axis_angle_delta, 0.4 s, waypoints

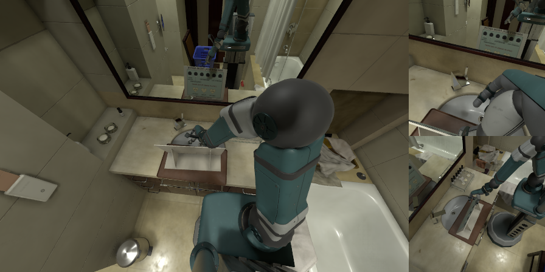R 418 318 1134, -5 55 -84, 100 -2 -7, 23, tips 15 20 124, 15 73 125, 7 44 74. Base. Head 8 55. Camera 11 183 1756, 57 8 -82, 14 -99 0

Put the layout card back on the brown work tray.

position: 0.0 0.0 2.2; rotation: -0.99 0.15 0.08 0.1; gripper: 3.2; thumb: 0.0 -0.6 0.0; index: 0.0 0.6 0.0; middle: 0.0 0.0 0.0
head: 0.0 -0.1
